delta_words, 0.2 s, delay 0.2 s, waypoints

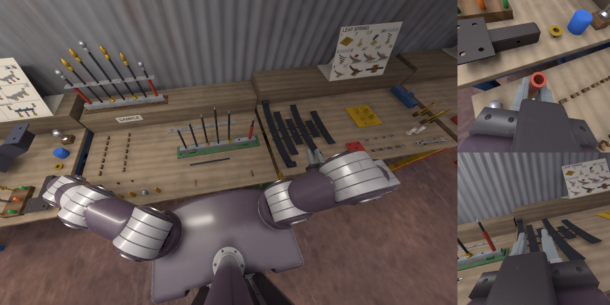R 417 672 375, -4 0 100, 100 -1 4, 32. L -836 818 257, -69 67 26, 35 0 94, 23. Base. Camera 907, 0 87 48, 100 0 0

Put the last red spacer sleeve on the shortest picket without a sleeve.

R right 1 tipaway 0 L left 1 up 19 tipaway 0 close 22 B500499500
